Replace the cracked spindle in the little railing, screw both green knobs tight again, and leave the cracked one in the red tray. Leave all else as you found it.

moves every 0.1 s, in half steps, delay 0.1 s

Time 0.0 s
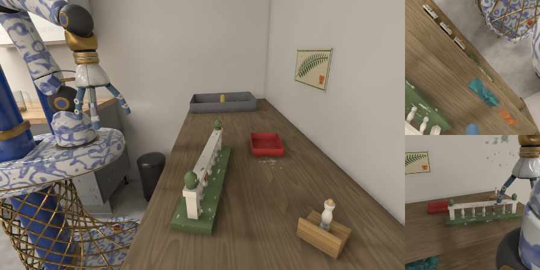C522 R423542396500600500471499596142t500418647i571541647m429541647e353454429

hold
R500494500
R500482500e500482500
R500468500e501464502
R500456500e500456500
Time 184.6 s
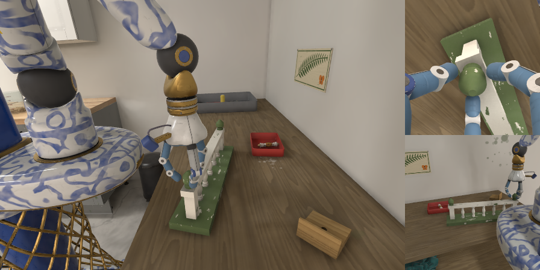C522 R489565348499600500452500588036t500474646i522512646m478513646e435445329

R501500502500432500500
R500500503500476500500
hold
hold
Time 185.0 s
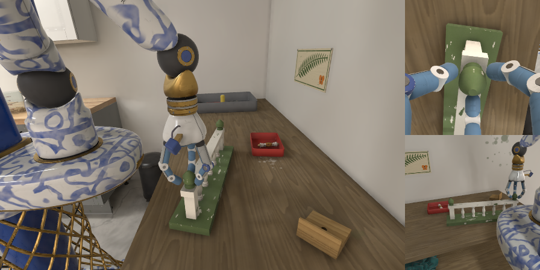C522 R489565348499600500420500560036t500474646i522512646m478513646e434448324

R500502497500504500500t500502500i498499500m502499500
R500502497500506500500t500505500i496498500m504498500
R500500497500506500500
R499500498500506500500t500505500i496498500m504497500
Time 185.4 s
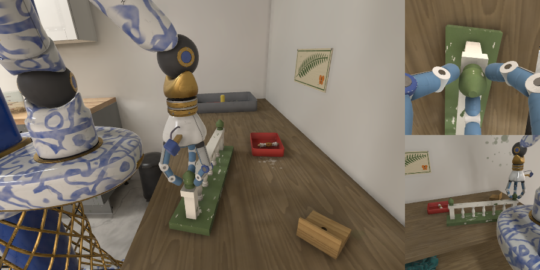C522 R489565348499600500422500563029t500478646i520511646m480512646e434448324

R500502500500514500500t500501500i499500500m501499500
R500502500500528500500t500504498i494497497m506496497
R500502500500564500500t500507496i490495495m510494494
R500500500500598500500t500508496i490494495m511493494
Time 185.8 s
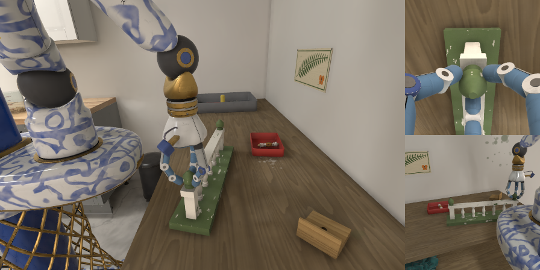C522 R489566348499600500441500581025t500480646i518510645m482511646e435447327

R500498500500614500500i490495496m511493495
R500498500499618498500t500509496i488494494m512492494e510480539
R500498500499618498500t500510496i486494494m513491494
R500498500500618500500i485493493m513490493
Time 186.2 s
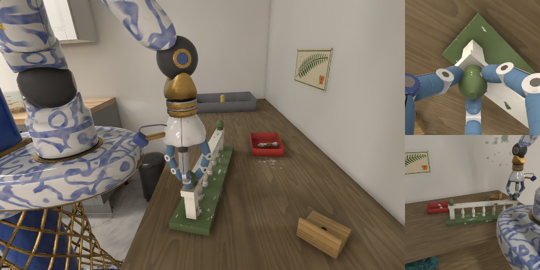C522 R489566348500600500525500597024t500481645i518509645m483511646e437442336

R500498500500616500500
R502498499500616500500
R500498497500618500500
R500498497500618500500
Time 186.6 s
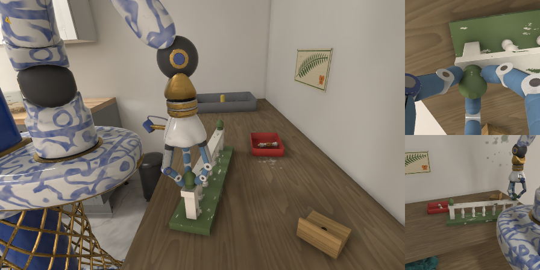C522 R489566348499600500591501541024t500480646i517509645m483511646e440439344

R500498500500616500500
R500498500500616500500
R499498498499618498500e505496524
R499498498499618498500
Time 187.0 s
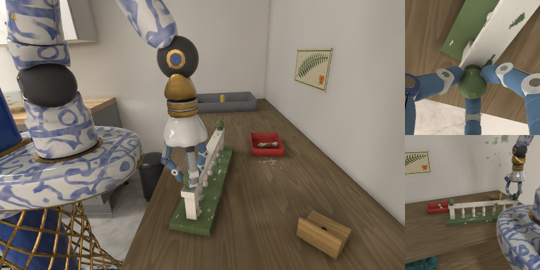C522 R489566348500600500590500455024t500480646i517509645m483511646e441438350

R497498500500618500500
R498498501500616500500
R500498500500616500500
R500498500500618500500
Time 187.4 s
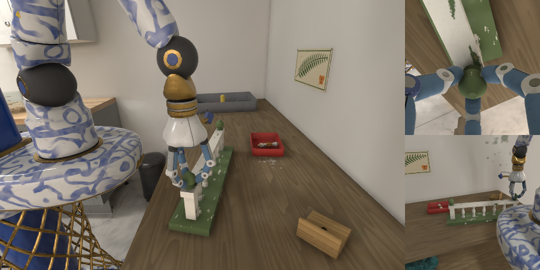C522 R489566348499600500522500402024t500480646i517509645m482511646e443437356

R500498500499618498500
R498498501499616498500e503498519
R498498501500616500500
R500498500500618500500
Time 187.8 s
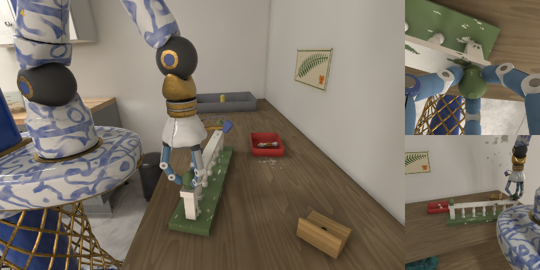C522 R489566348499600500438500422024t500480646i517509645m482511646e444437360

R500498500500618500500
R500498500499608498500
R500498500498568501500
R500498500498524501500
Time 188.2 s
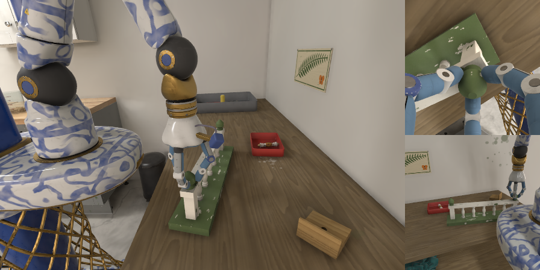C522 R489566348499600500401499484024t500480646i517509646m482511646e446437365

R500498500t500509496i488495494m511491494
Rt500507497i491497496m508493496
hold
hold
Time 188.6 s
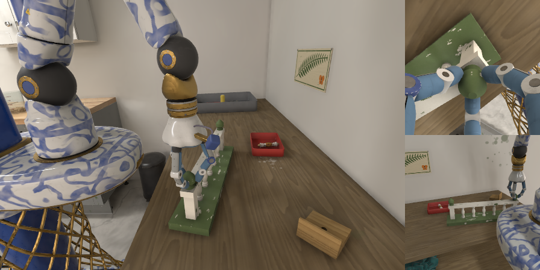C522 R489566348499600500401499485024t500480646i517510646m482510646e446437365

hold
R500496500
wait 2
R500498500502498499500t500505498i493497497m507495497
R500498500502494499500t500502499i498499499m502498499
R500498500500484500500t500499500i501500500m499500500
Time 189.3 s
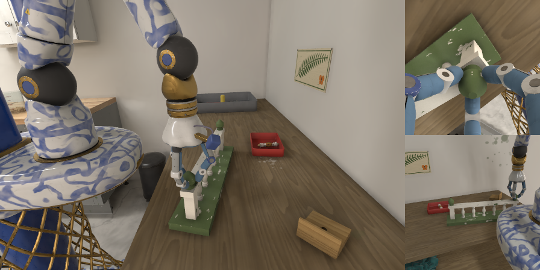C522 R489566348500600500402500483025t500480646i517510646m481511646e446437365

R500498500500468500500t500499500i501500500m499501500
R498498501500434500500t500498500i502501500m499501500
R498498501500400500500t500497500i502501500m498502500
R500498500500386500500
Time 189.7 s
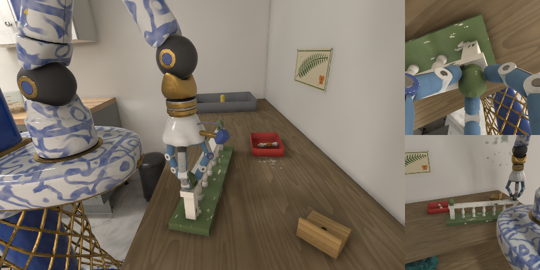C522 R489566348500600500421500439030t500477646i520511646m480512646e445437363

R500498500501384502500e489500472
R500498500501382502500t500499500i502501500
R500498500500382500500t500499500
R498498501500382500500t500498500
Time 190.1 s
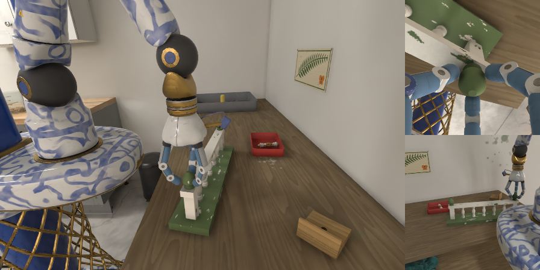C522 R489565348499600500498500400033t500476646i521512646m478513647e443437358

R498500501500384500500
R500500500501384502500t500499501
R500500500501382502500
R500500500500382500500e492504470
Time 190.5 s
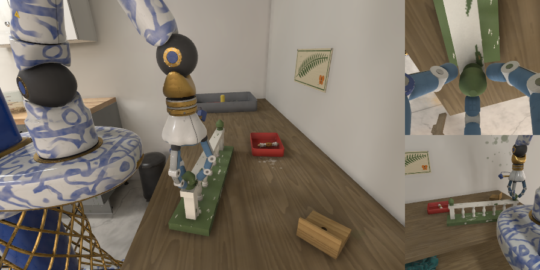C522 R489565348499600500576501435035t500474647i522513646m478513647e441437353

R500500500500384500500
R500500500500384500500
R500500500500384500500
R500500500501384502500
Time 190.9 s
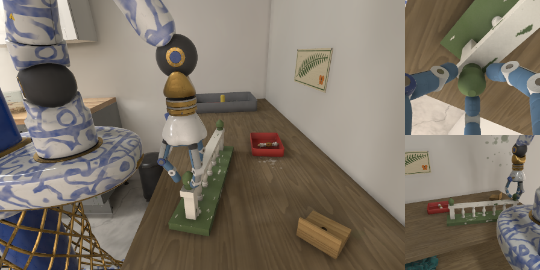C522 R489565348500600500598500518035t500474647i522513646m478513647e439438347

R500500500501382502500
R500500500500382500500e489512462
R500500500500384500500
R499500498500384500500
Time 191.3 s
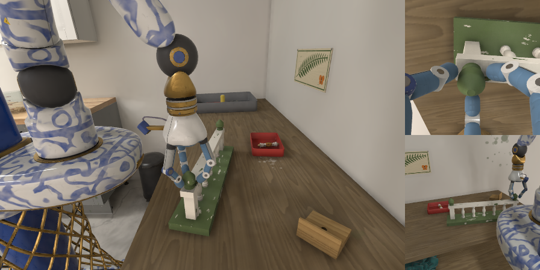C522 R489565348499600500548501588035t500474647i522513646m478513647e437441339

R500500500500382500500
R498500501500382500500
R500500500501384502500
R500500500501384502500e490528448
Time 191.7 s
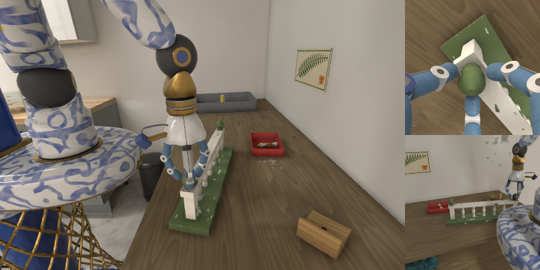C522 R489565348499600500461500592035t500474647i522513646m478513647e435444331

R500500500502392499500
R500500500502432499500
hold
hold
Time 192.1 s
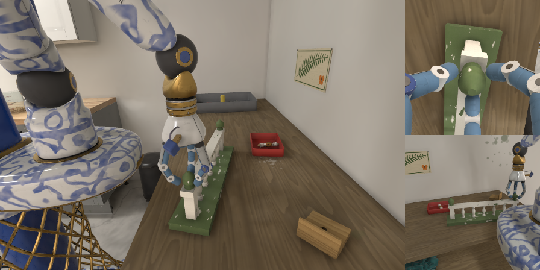C522 R489565348499600500420499560035t500474647i522513646m478513647e434448324

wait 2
R500500500500500500500
Rt500506500i497498501m504498500
R499502498497504500500
R499502498497506500500t500506499i496498500m504498500
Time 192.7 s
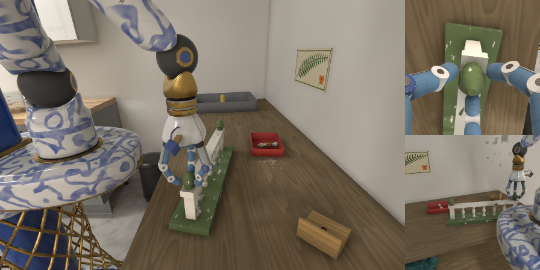C522 R489565348499600500421499561032t500477647i521512647m479512647e434448324

R499500498500506500500t500502499i499499499m501499499
R499500498500510500500t500505498i495497498m505497498
R500502500500518500500t500508497i492495496m509495496
R500502500500544500500t500506498i493496497m508495497
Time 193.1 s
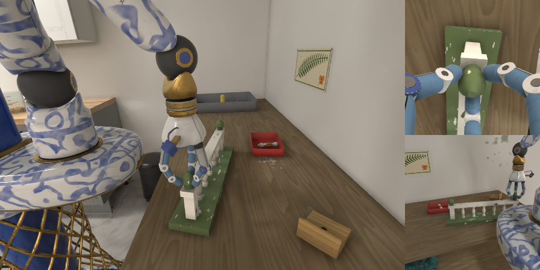C522 R489566347499600499424500565027t500479647i519511646m481511646e434448325

R500500500500584500500m506495497
R500500500500608500500
R500500500500616500500t500506497i492497496m507494496
R500500500500618500500t500507497i491497496m508493496e511484538
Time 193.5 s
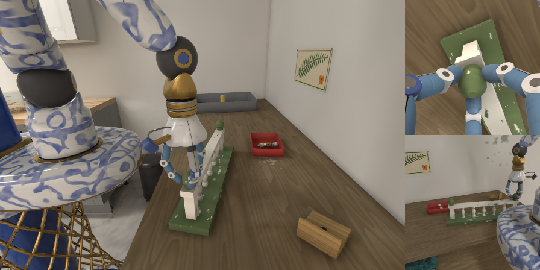C522 R489566348499600500481500598025t500480646i518509646m482511646e436443334

R500500500500618500500t500508497i490496496
R500500500499616498500
R500500500497616500500m508492496
R500500500500616500500
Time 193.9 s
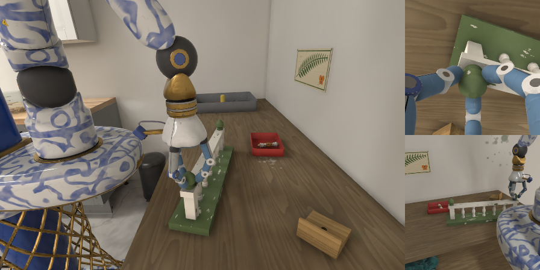C522 R489566348500600499564501577024t500480646i518510646m483511646e439440343

R500500500500618500500
R500500500500618500500e508494525
R500500500499616498500
R499500498499616498500
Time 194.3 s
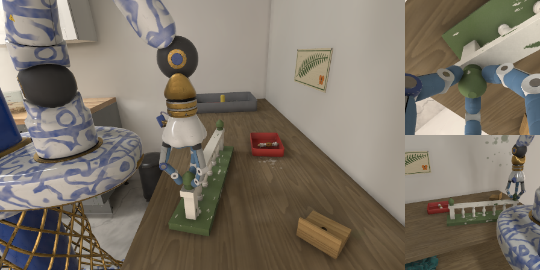C522 R489566348499600500600501498024t500480646i517510646m482511646e441438349

R499500498499618498500
R499500498500618500500
R499500498500616500500
R499500498499616498500
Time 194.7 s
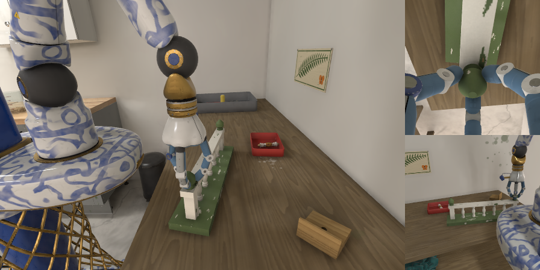C522 R489566348499600500562500421024t500480646i518510646m483511646e443437355

R499500498499618498500e503498519
R499500498499618498500i490497496
R499500498499616498500
R500500500499616498500
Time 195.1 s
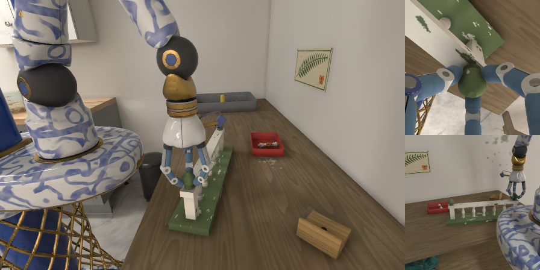C522 R489566348499600500478499403024t500480647i518509646m483511646e444437359

R500500500499618498500
R500500500499618498500i489499495m507491495
R500500500500618500500i488500495m506489495
R498500501500592500500i488501496m504486496e505500512
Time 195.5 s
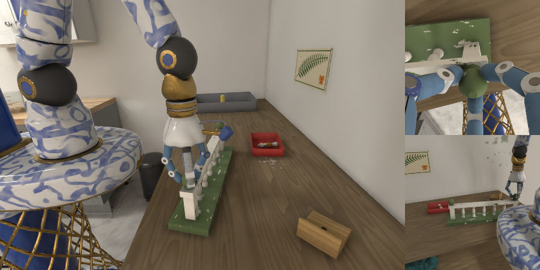C522 R489566348499600499410499456024t500480647i518508645m485515646e445437365

R501498502499544498500
hold
hold
Rt500506497i493500497m504490496
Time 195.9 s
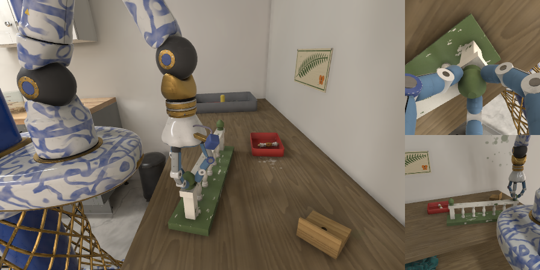C522 R489566348499600499401499485025t500480647i517508645m483513646e445437365

R500500500t500502499i497500499m502497499
Rt500499500i501500500m500501500
Rt500499500i502501500m499501500
Rt500498500i502501500m498501500
Rt500498500i502502500
Rt500494500i505504500m495502500
Rt500493500i505504501m494501500
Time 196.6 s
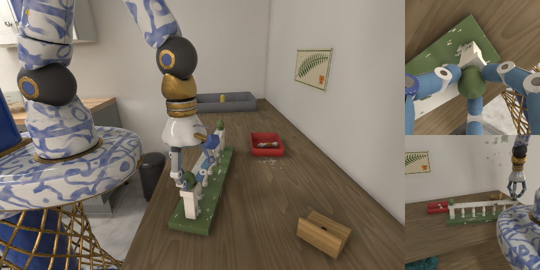C522 R489566348499600499401499485030t500477647i520510645m481515646e445437365

Ri505504501
hold
hold
Rm499499500
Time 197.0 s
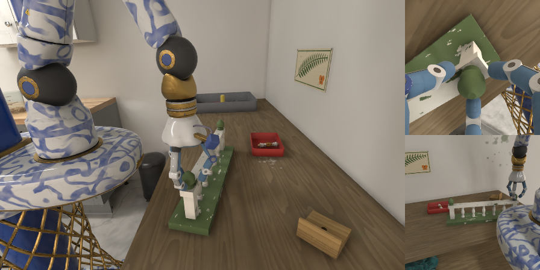C522 R489566348499600499401499485042t500470647i525514646m475516647e445437365

hold
Ri500501500
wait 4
R500502500
hold
hold
hold
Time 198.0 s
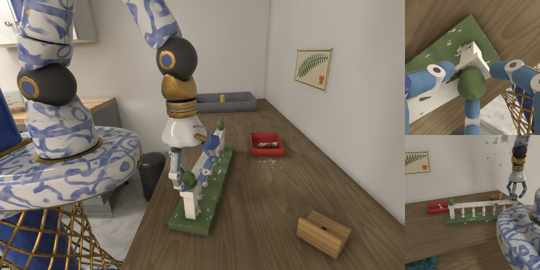C522 R489566348499600499401499485043t500470647i525515646m474515647e446437365

R500476500501490502500t500495500i505503500m495503500
R496452501501478502500t500489500i510506500m490506500
R481434506500474500500t500484500i514508500m486508500
R462428511500474500500t500486500i513507500m488507500
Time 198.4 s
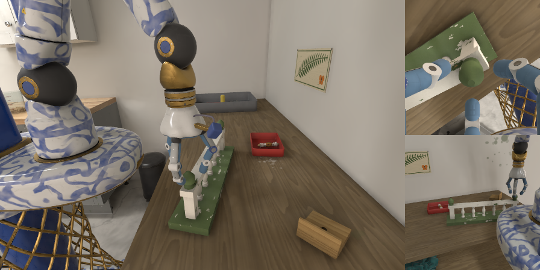C522 R487557348499600500404499472061t500461647i533519646m466519647e437434366

R433440521501474502500m492505500
R411458529501474502500
R404468530501474502500
R413474528501476502500
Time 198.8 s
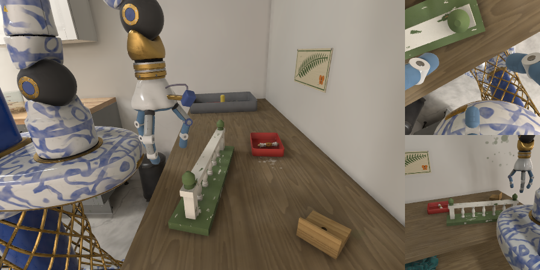C522 R470547354500600500411500454079t500452647i541524646m459524647e413429370

R445484519500482503500
R480494507501492504500
R498500501
hold
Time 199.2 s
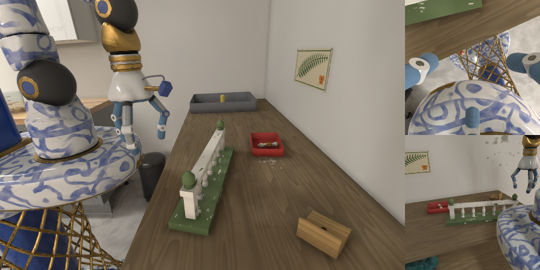C522 R463545356499600500415499447079t500452647i541524646m459524647e404429371

hold
hold
hold
hold
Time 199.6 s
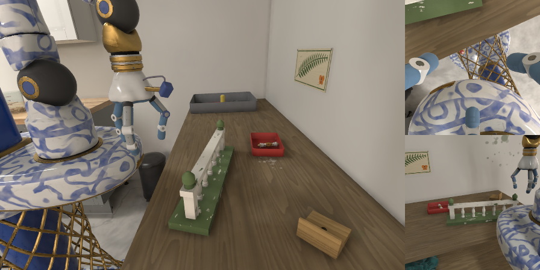C522 R463545356498600500415499447079t500452647i541524646m459524647e405429371

hold
hold
hold
hold
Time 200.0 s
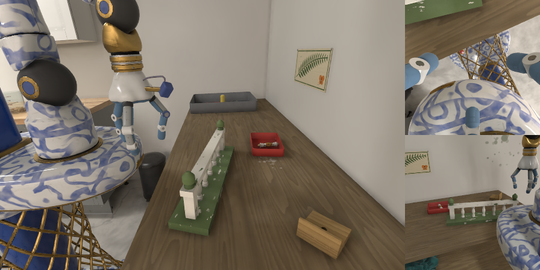C522 R463545356498600500415499447079t500452647i541524646m459524647e405429371

hold
hold
hold
hold
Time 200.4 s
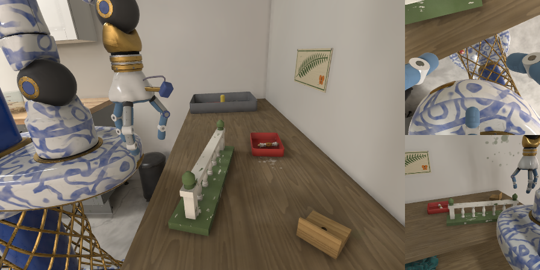C522 R463545356498600500415499447079t500452647i541524646m459524647e405429371

done
